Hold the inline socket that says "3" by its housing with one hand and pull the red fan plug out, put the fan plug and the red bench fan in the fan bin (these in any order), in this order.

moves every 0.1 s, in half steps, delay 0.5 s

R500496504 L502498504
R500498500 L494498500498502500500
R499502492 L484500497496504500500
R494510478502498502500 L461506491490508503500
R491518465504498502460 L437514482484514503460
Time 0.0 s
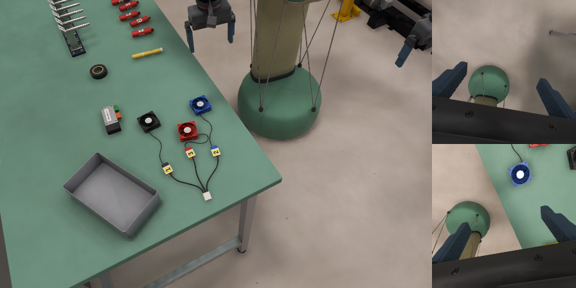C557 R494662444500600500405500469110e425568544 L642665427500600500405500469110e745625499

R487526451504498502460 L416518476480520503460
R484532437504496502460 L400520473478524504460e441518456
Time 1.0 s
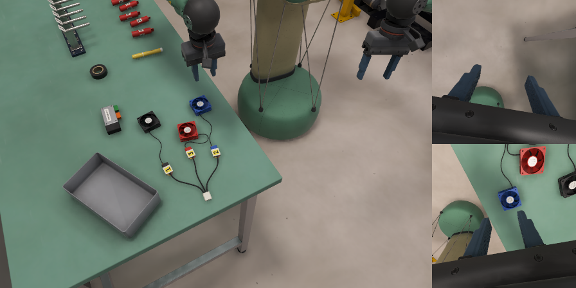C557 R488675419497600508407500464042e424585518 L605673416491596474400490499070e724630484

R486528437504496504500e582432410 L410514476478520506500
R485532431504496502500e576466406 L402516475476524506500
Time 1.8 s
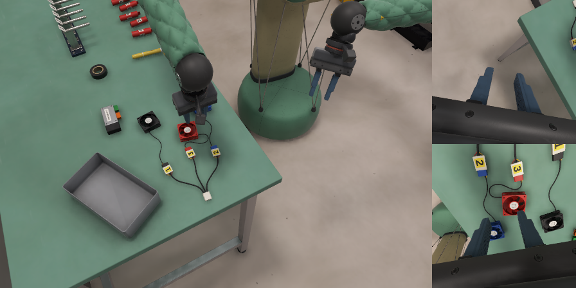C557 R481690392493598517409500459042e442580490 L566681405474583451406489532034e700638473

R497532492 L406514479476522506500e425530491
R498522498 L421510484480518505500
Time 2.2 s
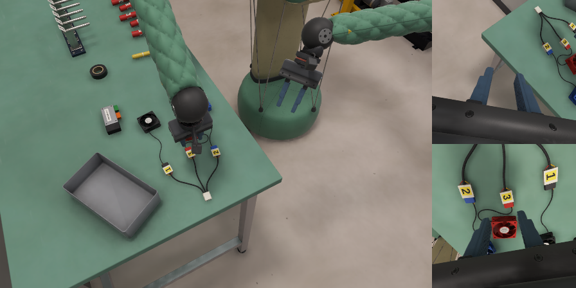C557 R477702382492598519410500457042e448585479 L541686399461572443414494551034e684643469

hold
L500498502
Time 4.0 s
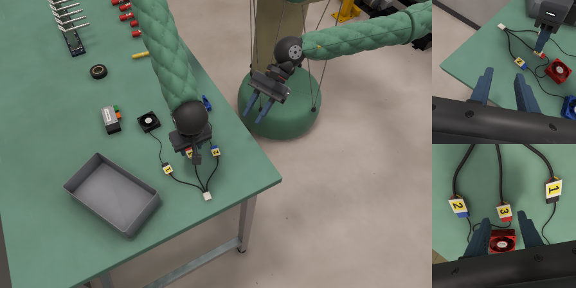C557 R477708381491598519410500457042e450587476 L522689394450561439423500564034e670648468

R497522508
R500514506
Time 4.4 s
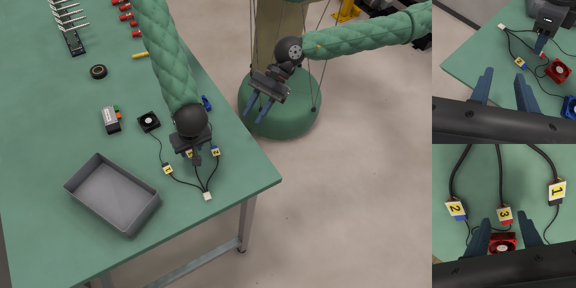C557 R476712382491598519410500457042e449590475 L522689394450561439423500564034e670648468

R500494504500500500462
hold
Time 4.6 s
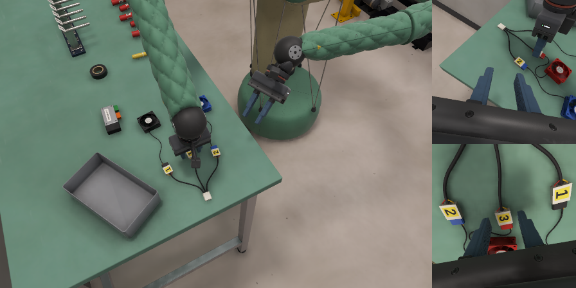C557 R476716382492598519410501457042e449591475 L522689394450561439423500564034e670648468

R502494502 L500498502
R502486502 L498500502
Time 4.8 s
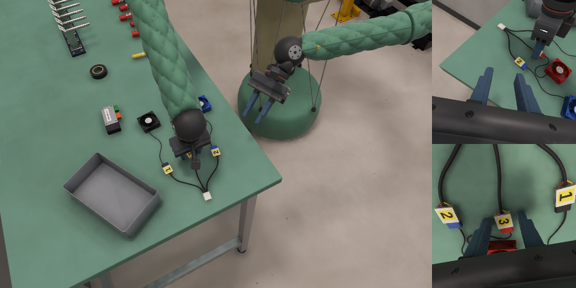C557 R476717382492598519410500457038e449591475 L522689394450561439423500564034e670648468

R502478502500502500500 L494504500
R506470502500508500500 L486510499
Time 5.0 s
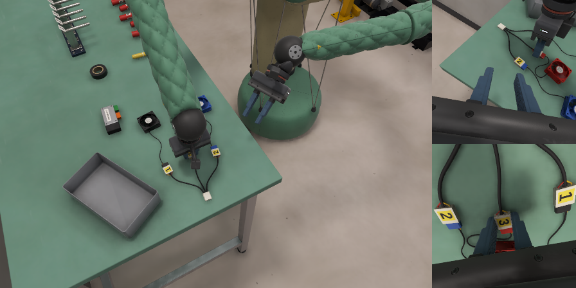C557 R476717382492598519410501457023e449591475 L522689394450561439423500564034e670648468

R514468503500518502500 L482516497
R526474504500534500500 L480518497
R532482506500544500500e524498476 L482516495
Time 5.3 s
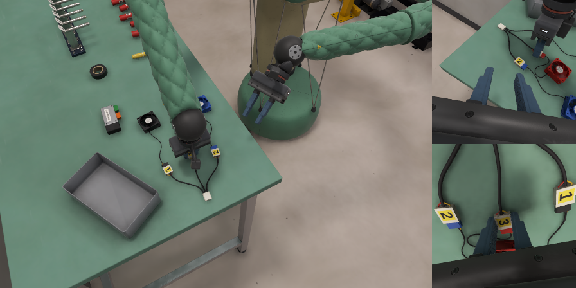C557 R476716382492598519410501457023e449591475 L522689394450561439423500564034e670649468

R536484505500548500500e526494476 L480518495e462510501
R538484505500552500500e524498476 L480518495
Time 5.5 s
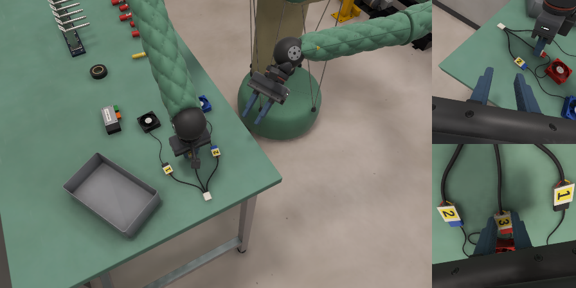C557 R476714382492598519409501459023e449590476 L521690394450561439423500564034e668650468

R540488503500554500500e524500476 L480518497
R540492501500556500500e524502476 L480520497
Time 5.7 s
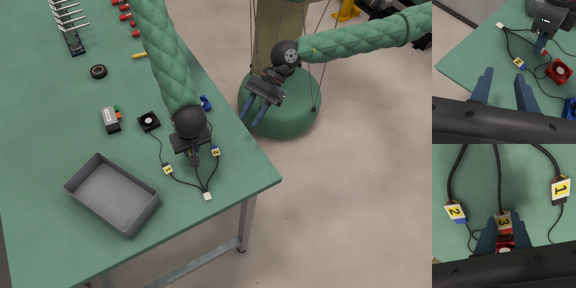C557 R478711382493598519406500467023e450589476 L518692393450561439423500564034e665651468

R538492497500554500500e524504474 L480518495
R536494493500552498500e524506474 L480516495
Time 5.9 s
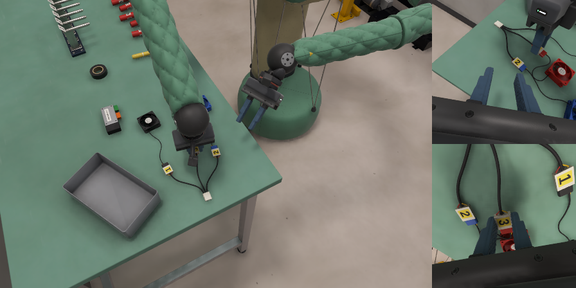C557 R482710382497598520401500484023e451586475 L516695392449561439423500564034e663652468

R536496493500552498500 L480516497
R532496494500546500500 L484514497
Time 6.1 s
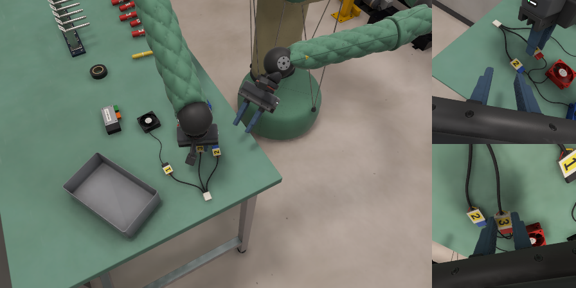C557 R486709382501598521400500505023e453585474 L514697391450561439423500564034e660653468

R524494496500534500500 L492508499
R516494499500522500500 L494502502
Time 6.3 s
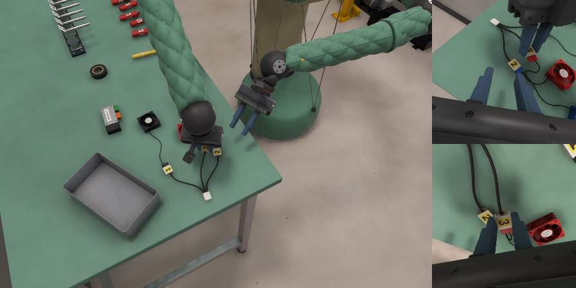C557 R490708382505598520403500526023e455583473 L511700391450561439423500564034e657655468

hold
R502494502498502500500
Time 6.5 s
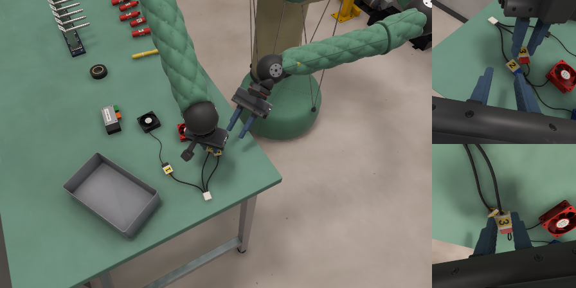C557 R494708381510598519410500545023e456582472 L509702390449561439423500564034e654656468

hold
hold
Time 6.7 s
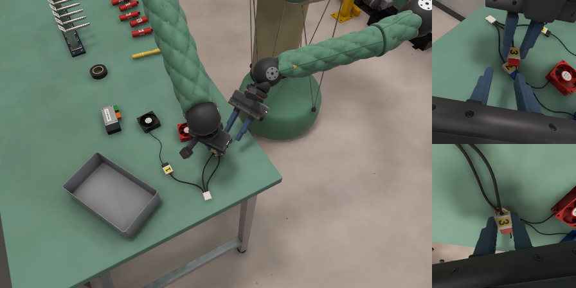C557 R497708380512598517419500558023e458581472 L507704389450561439423500564034e653657468

R502496504
hold
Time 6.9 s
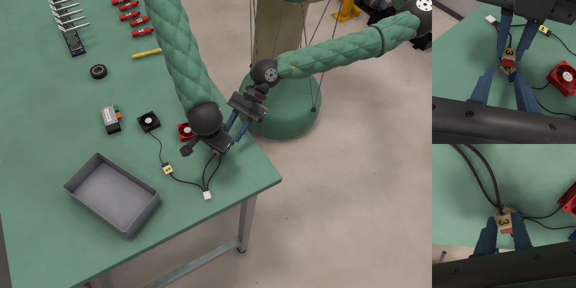C557 R498708380514598516423500564023e458581471 L506704389450561439423500564034e652657468

R502496504 L502498504
R502496504
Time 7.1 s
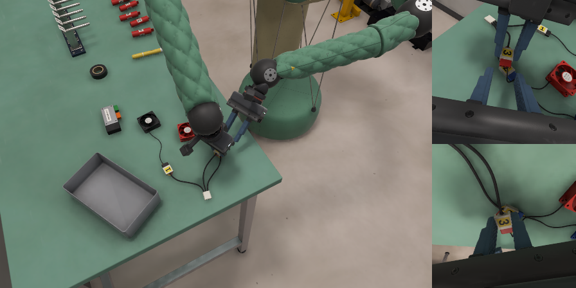C557 R498708380514598516423501564023e458581472 L506704389450561439423500564034e652657468

hold
hold
L500498500
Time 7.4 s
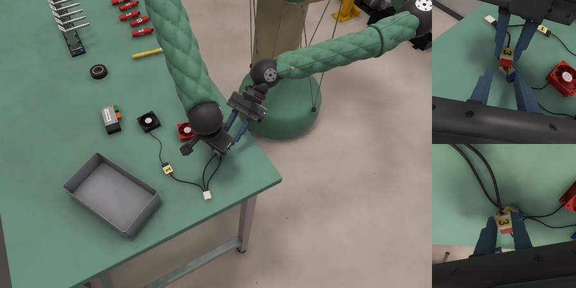C557 R499708380514598516423501564023e458581472 L506704389450561439423500564034e652657468

L496502496
L489510491
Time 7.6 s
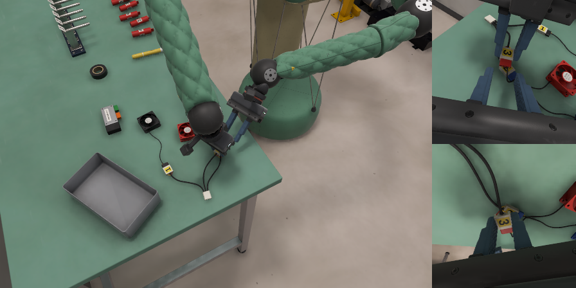C557 R499708380514598516423501564023e458581472 L506704389450561439423500564034e652657469

L485514485
L485514483
L487510487
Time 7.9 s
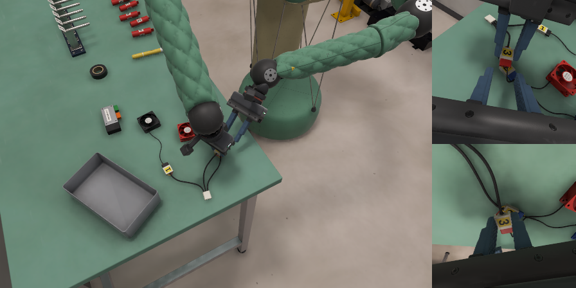C557 R499708380514598516423501564023e458581472 L506705389450561439423500564034e652657469

L494504494
L500500498
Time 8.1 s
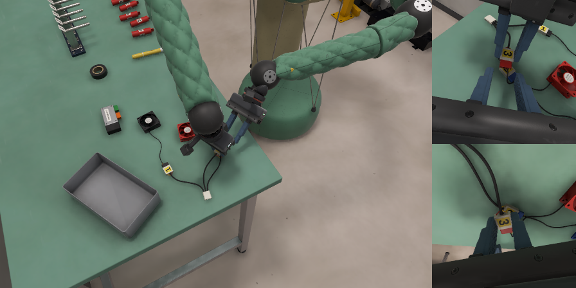C557 R499708380514598516423501564023e458581472 L505706388449561439423500564034e650658469

hold
hold
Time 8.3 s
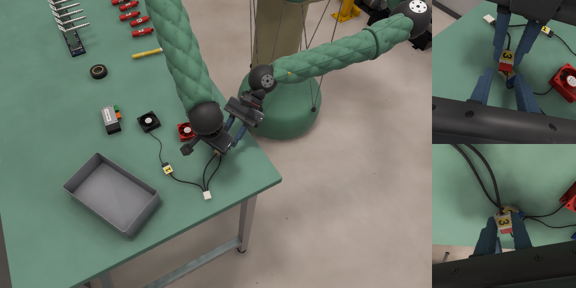C557 R499708380514598516423501564023e458581472 L503708385450562439423500564034e647659469

L500496504500502500466
hold
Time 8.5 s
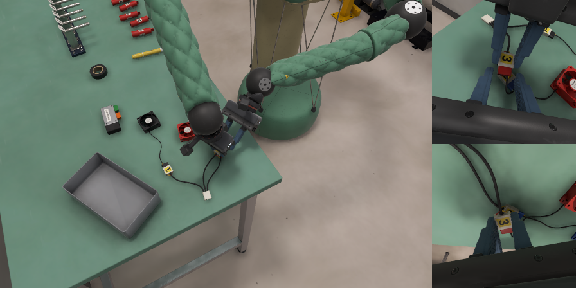C557 R499708380514598516423501564023e458581472 L502709384450561439423500564034e645660469

hold
L502498502
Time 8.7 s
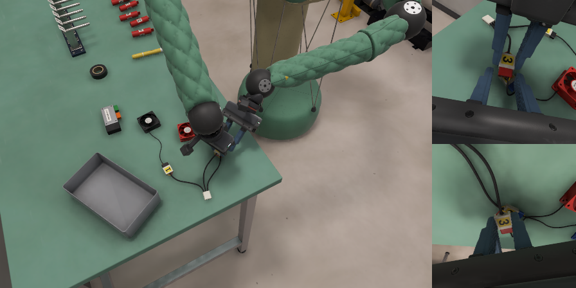C557 R499708380514598516423501564023e458581472 L502709384450561439423500564034e645660469

hold
hold
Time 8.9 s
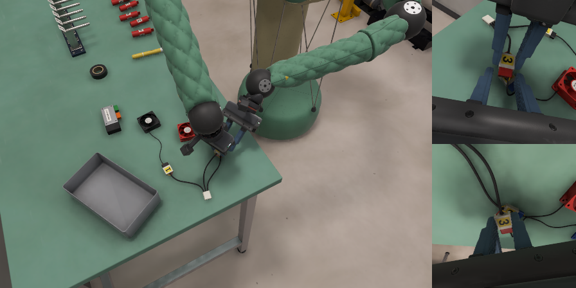C557 R499708380514598516423501564023e458581472 L502709384449561440423500564034e645660469

L504496506
L507496510
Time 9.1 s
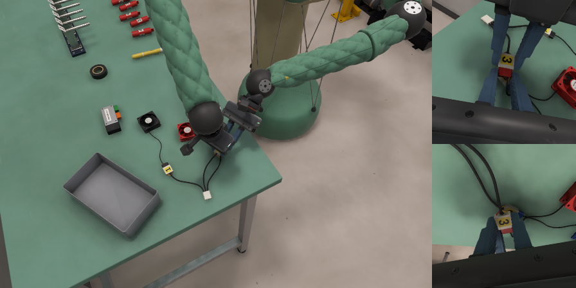C557 R499708380514598516423501564023e458581472 L502709384449561440424500565020e645660469

L509496511
L511496513e496500500
L511496515
L511496515
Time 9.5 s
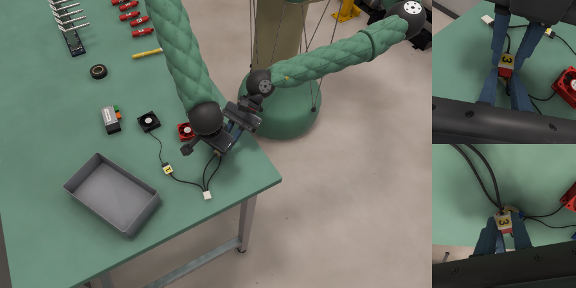C557 R499708380514598516423501564023e458581472 L502709384449561440424500565020e645660469

L511496515502498498500
L511496515
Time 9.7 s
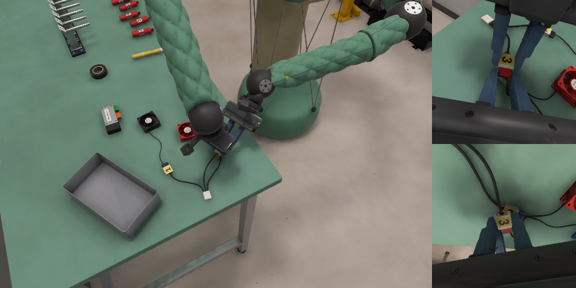C557 R499708380514598516423501564023e458581472 L502709384449561440424500565020e646660469

L513496517
L513496517
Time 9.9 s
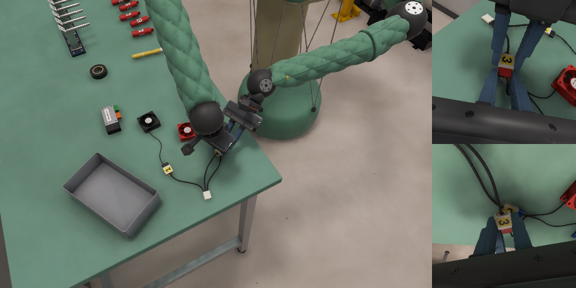C557 R500708380515597517423501564023e458581472 L503709385449561440424500565020e647659469

L513494517
L509494513
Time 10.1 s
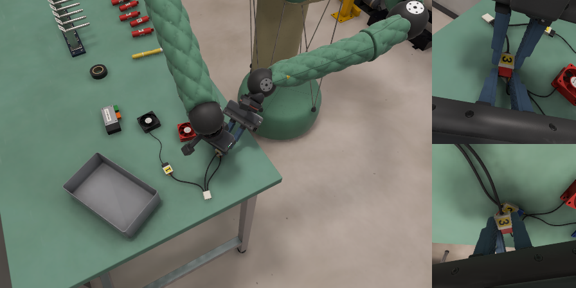C557 R500709381515597517423501564023e458581472 L503709385449561439424500564020e647660469

L507496512
L507498508
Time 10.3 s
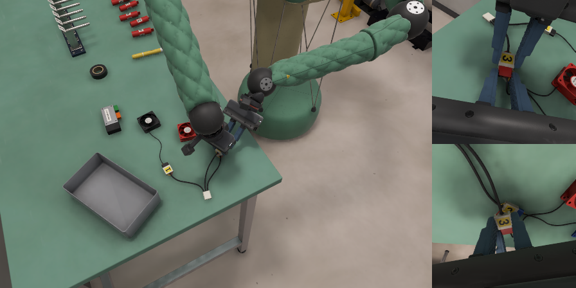C557 R500709381515597517423501564023e458581472 L504709386449561439423500564020e648660469

hold
hold
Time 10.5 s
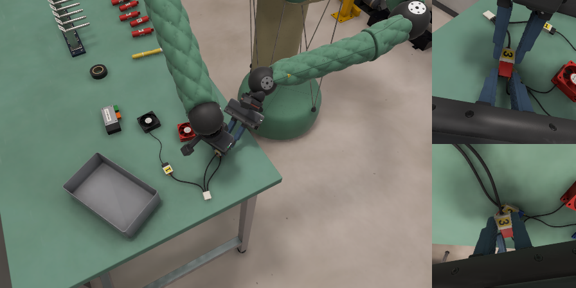C557 R499708380514598516423501564023e458581472 L505709387450562440423500564020e650660469

hold
hold
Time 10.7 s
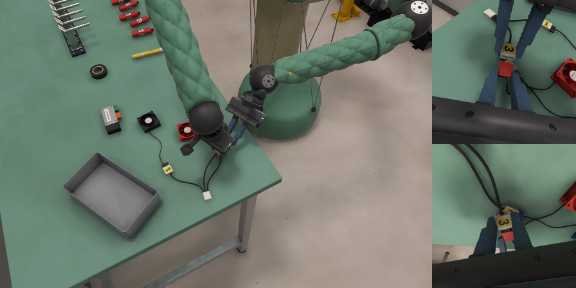C557 R499708380514598516423501564023e458581472 L506709388450562440423500564020e651660469

R496496504500494500500 L500496506
R490496507500484500500 L500498506502500498500
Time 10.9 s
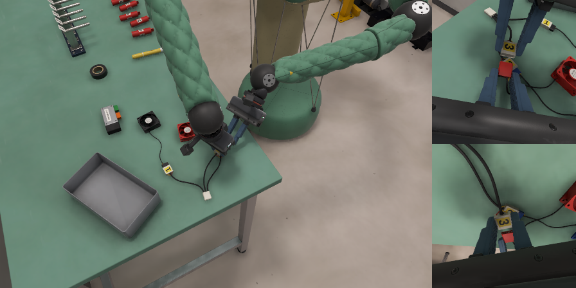C557 R499708380514598516423501564023e458581472 L506709389450562440423500564020e651660469

R481494509500470500500 L501502508504500496500
R473494510500458502500 L499502512506502496500
R467496512500452502500e501522488 L501504514508500493500
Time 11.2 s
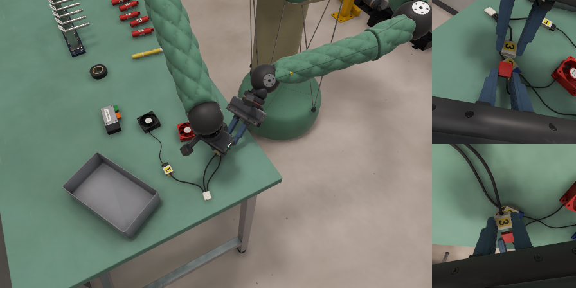C557 R499708380514598516423501564023e458581472 L506709389450562440423500564020e651660469

R467496512500448502500e499524488 L503504514510500493500
R465496510500448502500e497526488 L501504514508500493500
